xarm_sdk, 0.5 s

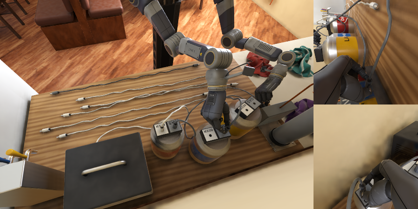R 775 -78 233, 55 39 -74, 52 -85 -6, 3, tips 12 34 124, 16 59 125, 6 45 63, -10 43 55, -22 42 51. L 670 275 54, 72 -2 -70, 3 100 0, 5, tips 16 -33 124, 17 -59 126, 7 -46 63, -10 -43 55, -22 -42 51. Base. Camera 908 -370 736, -50 15 -85, 29 96 0
right.set_servo_cartesian([774.5, -78.4, 232.9, -175.3, -42.3, 28.4])
right.set_gripper_position(23)
right.move_thumb(12.3, 34.5, 124.4)
right.move_index(15.7, 59.1, 125.2)
right.move_middle(6.5, 45.1, 62.8)
right.move_ring(-9.7, 43.3, 55.5)
right.move_little(-22.1, 42.0, 50.6)
left.set_servo_cartesian([670.1, 275.1, 54.1, -179.7, 45.7, 178.4])
left.set_gripper_position(41)
left.move_thumb(16.0, -32.8, 124.2)
left.move_index(16.8, -59.2, 125.8)
left.move_middle(6.6, -45.6, 62.9)
left.move_ring(-10.5, -43.3, 55.4)
left.move_little(-22.1, -41.8, 50.6)
base.move(0.0, 0.0, 0.0)

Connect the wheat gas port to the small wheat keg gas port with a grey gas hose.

right.set_servo_cartesian([775.3, -80.8, 230.1, -175.2, -42.2, 28.3])
right.set_gripper_position(0)
right.move_thumb(19.9, 65.7, 110.3)
right.move_index(21.5, 30.1, 110.4)
right.move_middle(6.4, 45.2, 62.7)
right.move_ring(-9.8, 43.6, 55.3)
right.move_little(-21.5, 41.2, 51.2)
left.set_servo_cartesian([671.8, 274.9, 52.2, -179.7, 45.7, 178.4])
left.set_gripper_position(0)
left.move_thumb(16.7, -46.4, 120.0)
left.move_index(18.5, -44.7, 120.8)
left.move_middle(6.6, -45.6, 63.0)
left.move_ring(-10.7, -43.6, 55.0)
left.move_little(-21.7, -41.7, 50.6)
base.move(0.0, -0.1, 0.0)
